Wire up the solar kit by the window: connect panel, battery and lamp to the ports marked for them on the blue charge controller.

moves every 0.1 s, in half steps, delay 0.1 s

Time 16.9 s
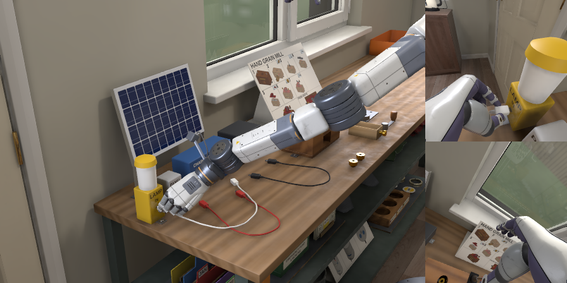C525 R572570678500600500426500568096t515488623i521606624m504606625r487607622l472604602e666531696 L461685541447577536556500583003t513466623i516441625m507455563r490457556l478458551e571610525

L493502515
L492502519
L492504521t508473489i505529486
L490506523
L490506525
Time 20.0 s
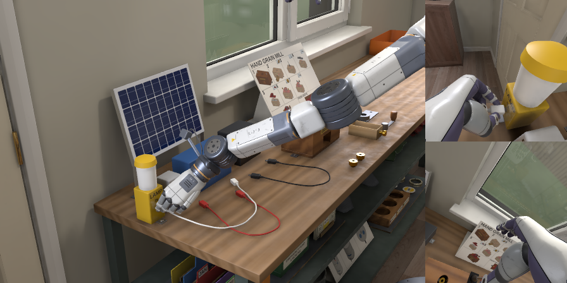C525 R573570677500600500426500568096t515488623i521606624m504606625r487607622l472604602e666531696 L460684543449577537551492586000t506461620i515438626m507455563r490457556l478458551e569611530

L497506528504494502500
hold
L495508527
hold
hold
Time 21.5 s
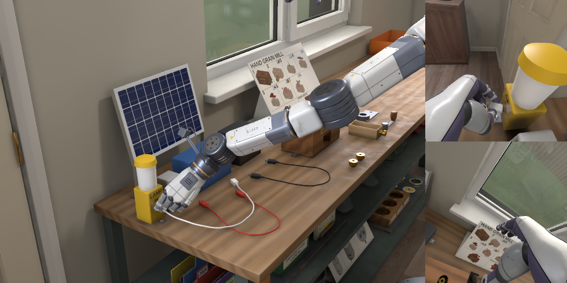C525 R573570677500600500426500568096t515488623i521606624m504606625r487607622l472604602e666531696 L459684544446577534545492589000t504453617i516432626m507455563r490457556l478458551e569612532

hold
L493508535
hold
Lt515479489
Lt515481491i509550474
L495508531502506500500t515484493i509548477
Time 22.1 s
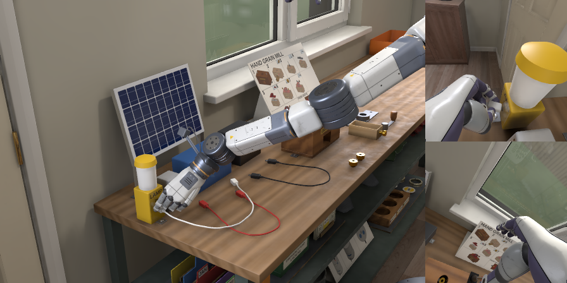C525 R573570677500600500426500568096t515488623i521606624m504606625r487607622l472604602e666531696 L459684545445577534545493589000t503450616i515431626m507455563r490457556l478458551e569612533

L497508530500506502500t515486494i508546479
L501508530498504504500t514487494i507544480
L501508528498504504500t514488495i507544481
L502508526498506502500i507543482
L502508526498506502500t512489496i506542482
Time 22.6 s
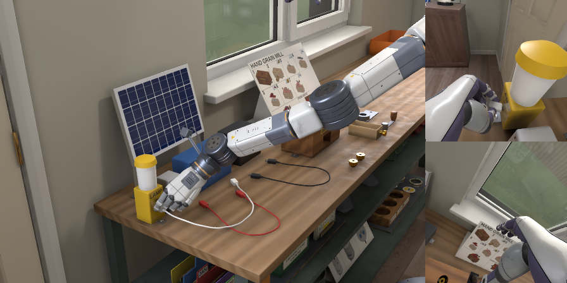C525 R572570677500600500426500568096t515488623i521606624m504606625r487607622l472604602e666531696 L459684545444576531545496589000t505451617i516430627m507455563r490457556l478458551e569612532

L502508526498504502500
Li506542483
hold
Lt510486494i506540484
Lt510488495i506538485
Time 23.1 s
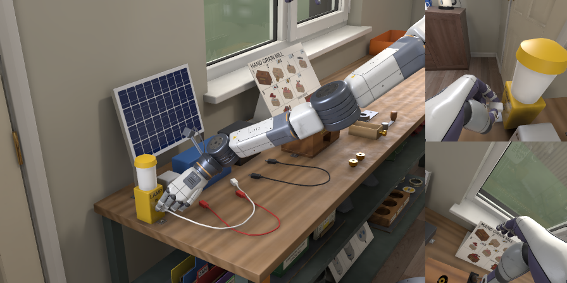C525 R572570677500600500426500568096t515488623i521606624m504606625r487607622l472604602e666531696 L460684545443576530545499589000t506454619i516431627m507455563r490457556l478458551e570613531

L498506522t509491497i505535487
L498506520t509492498i505532489
L498506516t508492497i505529490
L498506516504502500500t506492497i503526491
L498504516t505491496i501524492
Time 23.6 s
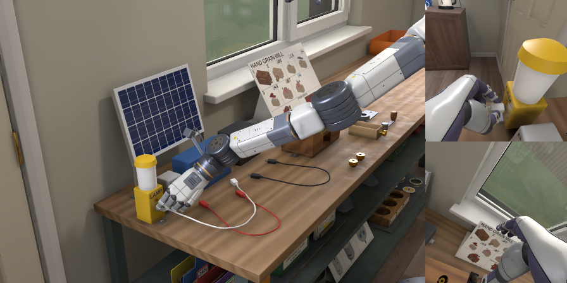C525 R572570677500600500426500568096t515488623i521606624m504606625r487607622l472604602e666531696 L460684544443576530545499589000t508459621i516434627m507455563r490457556l478458551e570612530

L499504512502502500500t505489496i503523493
L499504508
L499504506502500500500t504488496i504522494
Lt503488496
Li503521493
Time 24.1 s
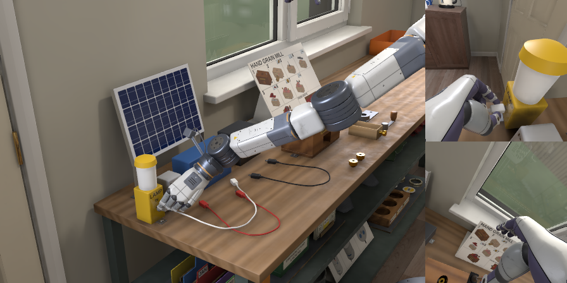C525 R572570678500600500426500568096t515488623i521606624m504606625r487607622l472604602e666531696 L461684544443576530544498590001t509461621i516435627m507455563r490457556l478458551e570612530

hold
Lt503487495
Lt503483493i503523492
Lt506472486i506534485l501500501
Lt507468482i507539481
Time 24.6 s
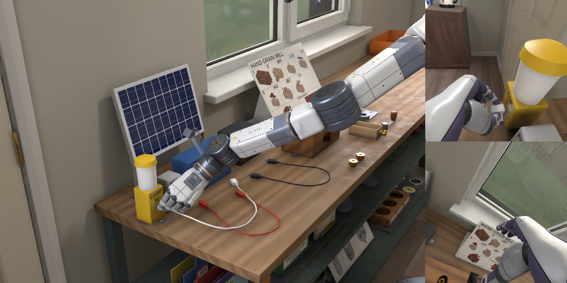C525 R572570678500600500426500568096t515488623i521606624m504606625r487607622l472604602e666531696 L460684544443576530544498590000t507461621i515436627m507455563r490457556l478458551e570612530

L499502512
L498502516502502498500
L498504518504502498500t508472485i505540480
L498504520504504498500l500500499
L498504524504504498500
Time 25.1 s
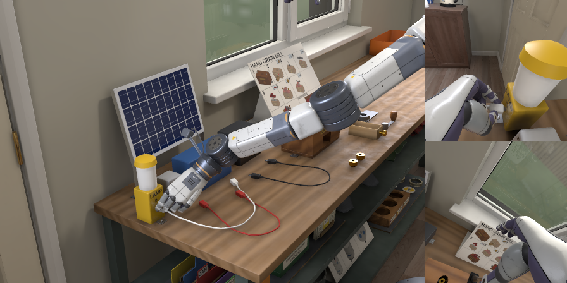C525 R572570677500600500426500568096t515488623i521606624m504606625r487607622l472604602e666531696 L460684544443576530543497590000t504456619i517435627m507455563r490457556l478458551e570612531

L497504526506504497500
L497504528506504497500
L497506530
L495506531506504497500t511476487i505542479
L495506533
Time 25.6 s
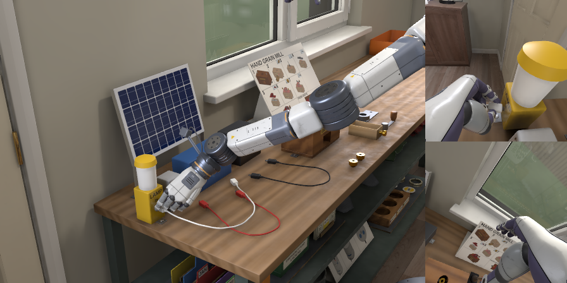C525 R572570677500600500426500568096t515488623i521606624m504606625r487607622l472604602e666531696 L459684545444577531543495590000t503453618i517433627m507455563r490457556l478458551e569612532

Le493496511
Lt513479489i506544478
L497506528504506498500t516483492i507546476
hold
hold
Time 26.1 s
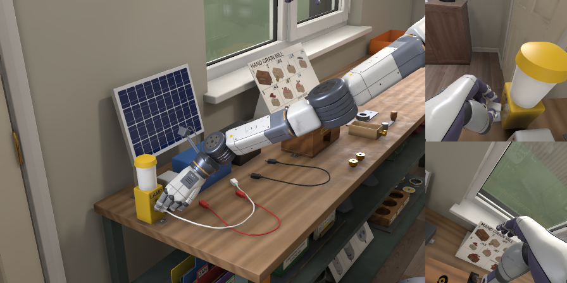C525 R572570677500600500426500568096t515488623i521606624m504606625r487607622l472604602e666531696 L459684545445577532543493590000t503452617i516432627m507455563r490457556l478458551e568611533

L497508530
Lt514485494i507544479
L498508526502510500500t513491497i505537484
L498508522502516500500t513495500i504533488
L498508520504518500500t512497500i503529490
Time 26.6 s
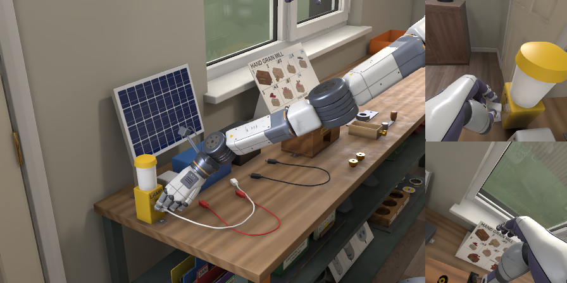C525 R572570677500600500426500568096t515488623i521606624m504606625r487607622l472604602e666531696 L459684545446577533545494589000t504454618i516433627m507455563r490457556l478458551e568611532

L498506518504518502500t509497500i502526492
L500506516504516502500t507496499i503522493
L499504508502516500500t501494498i503519494
L501504506502516500500t500492498i503518495
L500504504500516500500t500492497i503517495
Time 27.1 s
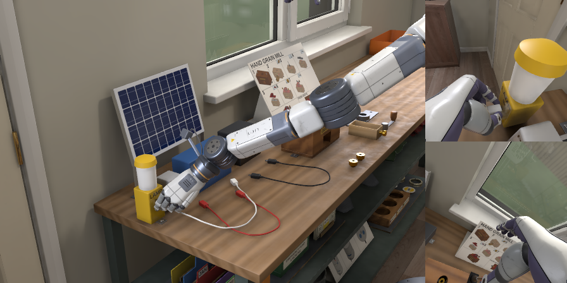C525 R572570678500600500426500568096t515488623i521606624m504606625r487607622l472604602e666531696 L459684545450576541557493582002t511463622i515436626m507455563r490457556l478458551e569610529

L502504502500516500500t500492497
L502502500500514500500
L504502498502514500500t500493498
L504500498502514502500t501495498i502515496
L501500494500510502500t503497499i501510497
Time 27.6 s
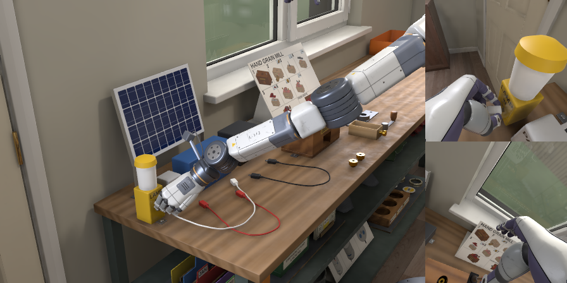C525 R572570678500600500426500568096t515488623i521606624m504606625r487607622l472604602e667531696 L460685545455576547566492575003t508465623i516439626m507455563r490457556l478458551e570609527

L500500496t505498500i500506498m500500501r500500501l501500501
Lt505497500m500500502r500500502l501501502
Lm500500503r500501502
Lr500501502l500501502
hold
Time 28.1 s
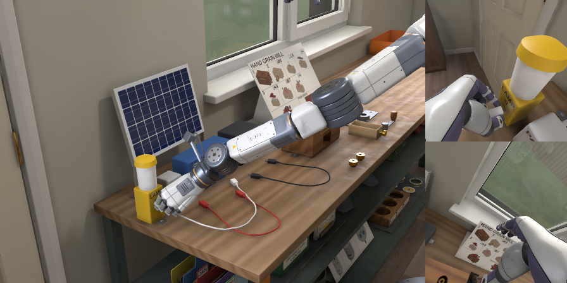C525 R572570678500600500426500568096t515488623i521606624m504606625r487607622l472604602e666531696 L460685544456576548568493573006t512469624i516440625m507456565r490458558l479459552e570609526

Lt501494498i501507498
L508500495t500492498r500500499
L515502489500498500500m500500499r500499499l501499499
L519508484496494500500r500499498
L519514484494492503500i501508498m500500498l500499499
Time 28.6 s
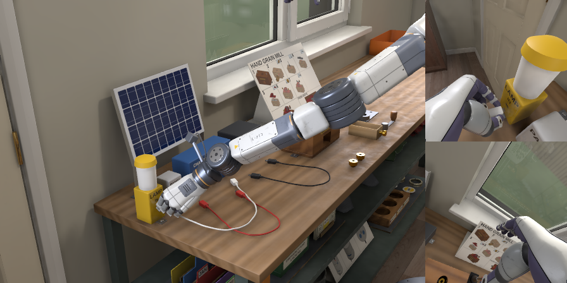C525 R572570678500600500426500568096t515488623i521606624m504606625r487607622l472604602e666531696 L462685542456576548567493574005t511468624i516440625m507455565r490458558l479459553e571609524

L520520482492490505500
L520526480492488505500
L517528486494490505500
L509528493498494502500
L504524498
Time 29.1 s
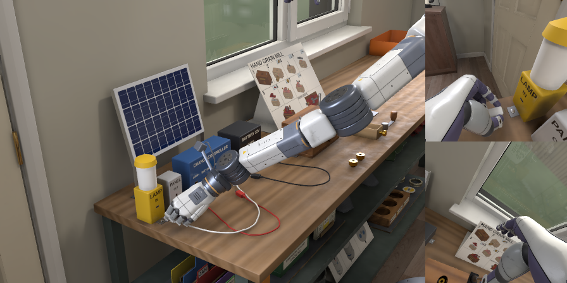C525 R572570678500600500426500568096t515488623i521606624m504606625r487607622l472604602e666531696 L466691538449577539561500579005t511468624i516440626m507455564r490457557l478458552e574612521

L500520498t501495499i501506499
Lt500498500i500502500
Lt500501500i500499500
Lt500503500i500497499
L500502500t500505499i500495499
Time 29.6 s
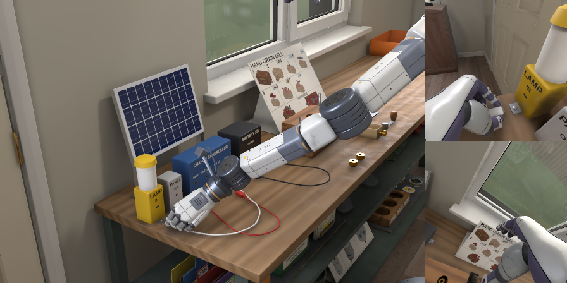C525 R572570678500600500426500568096t515488623i521606624m504606625r487607622l472604602e666531696 L466694538449577539560500580007t511469624i515439626m507455564r490457557l478458552e575615524

Lt502508500i499491499m500500502r500500503l500501502
Lt503509501i499494500m500501507r500500504l501503503
Lt504506501r500500504l500501503
Lt502499500m500499504r500502505l500500502
Lt501497500m500500502l500500502
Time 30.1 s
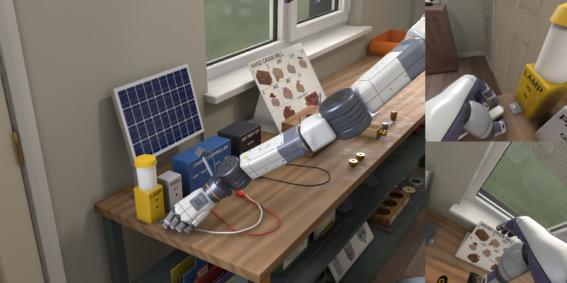C525 R572570678500600500426500568096t515488623i521606624m504606625r487607622l472604602e666531696 L466694538449577539560500580020t515479624i515430625m507457570r490458561l478460555e575615524

L502500500m499500502r500502503
L508500495m499500502r500500502l500500502
L515500489m500500502
L519500484m500500502r500500501l501500502
L521500486i500501500m500500502
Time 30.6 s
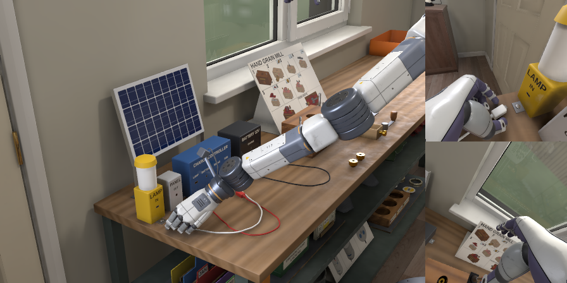C525 R572570678500600500426500568096t515488623i521606624m504606625r487607622l472604602e666531696 L468694536449577539560500580017t515476624i515430625m506457573r490459566l478460558e575615522

L519500486
L515500491
L509500493
L504500498
hold
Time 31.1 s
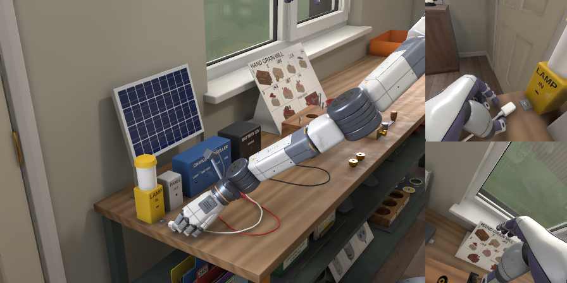C525 R572570678500600500426500568096t515488623i521606624m504606625r487607622l472604602e666531696 L472694533449577539560500580017t515476624i515431625m506457574r490460566l479461559e578613516

hold
L502502504500484500500t500497500i500503500e495502509
L505502508500470500500t500493499i501508499m500500498r500500498l500500499
L507500511500464500500t500499500i500502500m500499500r499500500l500500501
L505500510498466500500t500494499i500506499m500500499r500500499l500500499
L505502508500474500500t500501500i499500500m500500501r500500501l500500501
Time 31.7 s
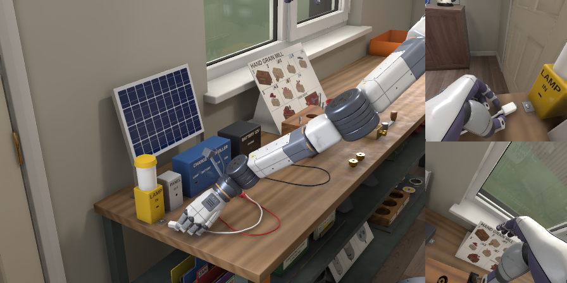C525 R572570678500600500426500568096t515488623i521606624m504606625r487607622l472604602e666531695 L472694534443577530546500589010t515471624i515436625m506456573r490460565l479461559e577614519

L502506504500484500500t500496499i500505499m500501500r500500499l500500499
Lt500499501i500500501m500500501r500500501l500500501
Lt500497500i501503500r500500499
Lt500492498i501508497m500500498r500500498l500500498
Lt501486496i502514495m500500497r500500497l501500497
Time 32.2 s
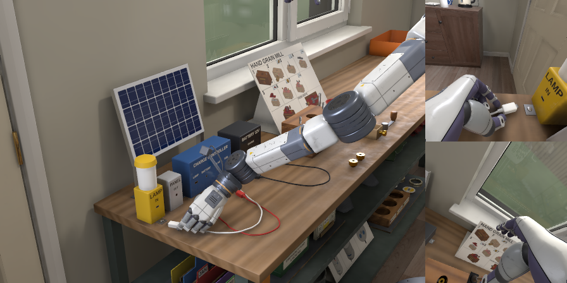C525 R572570678500600500426500568096t515488623i521606624m504606625r487607622l472604602e666531695 L473695535440577522534500594006t516469624i516439625m506457574r490460566l479461559e576617522

Lm500500497r500500497
Lt500496499i501503499m500500497r500500497l501499498
Lt499500500i500499501m500500497r500500497l500500498
Lt499501500m500500497r500500497l500500498
Lm500500497r500499498l500500498
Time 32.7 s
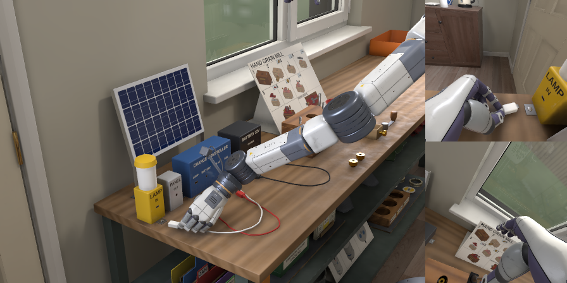C525 R572570678500600500426500568096t515488623i521606624m504606625r487607622l472604602e666531696 L473695535440577522534500594000t516462623i517446623m506457569r490460561l479460555e576617522

Lt500499500i500501500m500500497l500499498
Lm500499498r500499499
Lr499499499
L500498500i500501500
L500494500
L500490500i500502500
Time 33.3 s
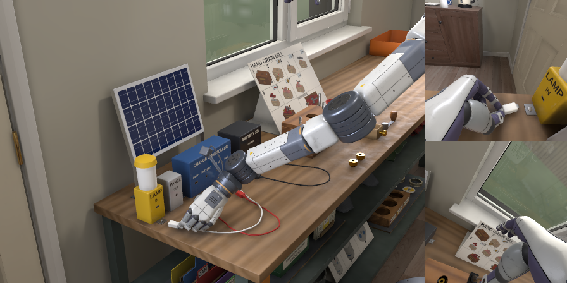C525 R572570678500600500426500568096t515488623i521606624m504606625r487607622l472604602e666531696 L473695535440577522535500594000t516462623i517445624m507456565r490459558l478459553e576617522

L500484500t500498500
L500486500t500498500i500502500
Lt500496499i501503499m500500499r500499499
Lt499500502i500500502m500501509r500501508l501502507
hold
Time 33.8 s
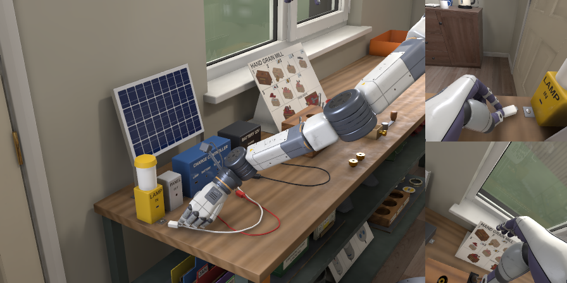C525 R572570678500600500426500568096t515488623i521606624m504606625r487607622l472604602e666531696 L473692535440577522534500594000t516460623i517447624m507456565r490458558l478459553e576615520

Lt499499501i500503500r500501506
L500500500502498500500t500507500i499494499
L500500500506496497500i499491500
L500500500512492497500t500506500i499491500
L498502500514490497500
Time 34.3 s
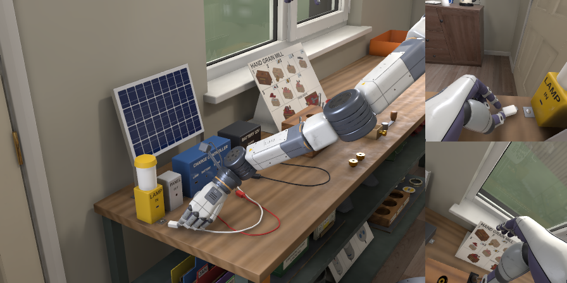C525 R572570678500600500426500568096t515488623i521606624m504606625r487607622l472604602e666531696 L473692535440577523533497595003t515467624i516441626m507456574r490460566l479461560e576615520

L498504500514490497500
L498504502514490497500
L500504502512492497500
L502510502506494497500
L502516500
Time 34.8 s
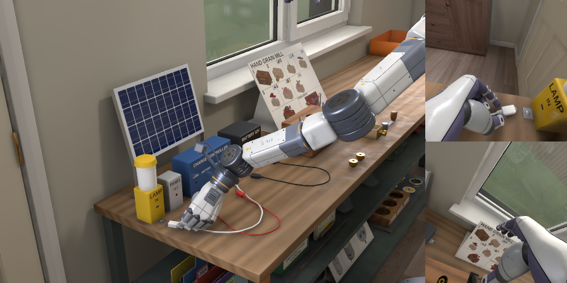C525 R572570678500600500426500568096t515488623i521606624m504606625r487607622l472604602e666531695 L473693535440575527524485596005t515468624i516438625m507456574r490460566l479461560e576616522

L500516500
L500512500
hold
Li499497501
Lt500497500i499499501
Lt500494500i500502501
